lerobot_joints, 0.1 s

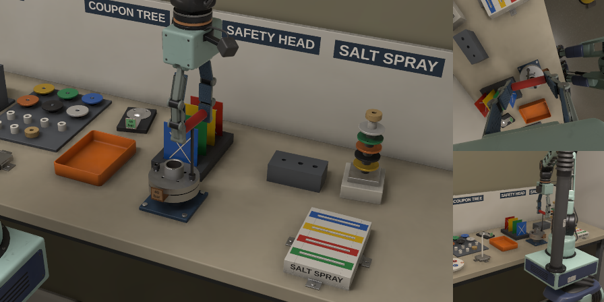R joints 44 12 17 107 -4 61 -108, 405 -209 186, 0 0 -100, -99 12 0, 78. Torso joints 346. Base. Camera -572 -648 775, 80 30 -52, 37 -93 3
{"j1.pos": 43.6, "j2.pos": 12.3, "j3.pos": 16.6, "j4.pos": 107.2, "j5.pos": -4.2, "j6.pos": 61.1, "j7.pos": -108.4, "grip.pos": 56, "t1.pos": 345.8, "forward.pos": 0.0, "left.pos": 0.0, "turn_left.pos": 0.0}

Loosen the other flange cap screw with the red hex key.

{"j1.pos": 46.6, "j2.pos": 12.2, "j3.pos": 19.9, "j4.pos": 107.7, "j5.pos": -5.0, "j6.pos": 60.3, "j7.pos": -137.2, "grip.pos": 49, "t1.pos": 345.6, "forward.pos": -0.2, "left.pos": 0.1, "turn_left.pos": 0.0}
